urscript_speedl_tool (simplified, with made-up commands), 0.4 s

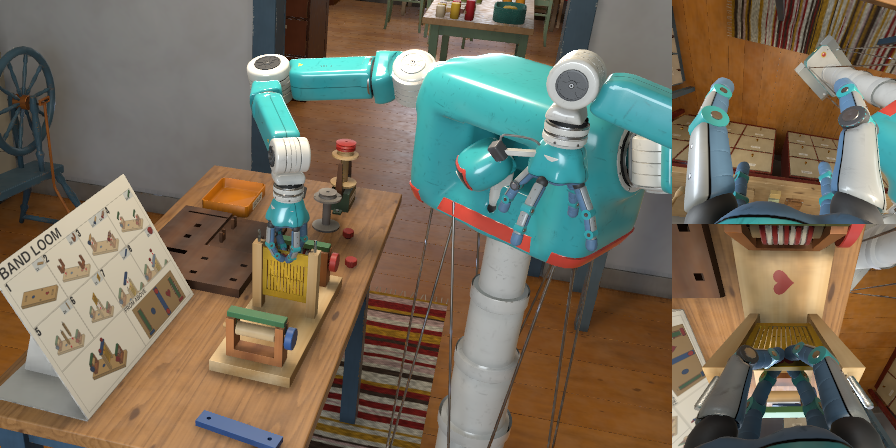R -54 761 1335, 0 100 -5, 50 -5 -86, 5, tips 0 -8 121, 10 0 122, 0 10 122, -9 0 122. L 333 480 975, 0 100 0, -68 0 73, 126, tips 0 73 123, 73 0 123, 0 -73 123, -73 0 123. Base. Camera 915, 3 46 89, 100 -6 0

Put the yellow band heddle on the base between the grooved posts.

right: speedl(in_tool([0.001, 0.001, 0.005, 0.00, 0.00, 0.00]), a=5)
right: rq_move(252)
right: set_thumb([0.000, -0.071, 0.058])
right: set_index([0.103, -0.005, 0.119])
right: set_middle([0.000, 0.103, 0.119])
right: set_ring([-0.103, -0.005, 0.119])
left: speedl(in_tool([0.000, 0.000, 0.000, 0.00, 0.00, 0.00]), a=5)
left: rq_move(0)
left: set_thumb([0.000, 0.000, 0.000])
left: set_index([0.000, 0.000, 0.000])
left: set_middle([0.000, 0.000, 0.000])
left: set_ring([0.000, 0.000, 0.000])
set_base([0.000, 0.000, 0.000])
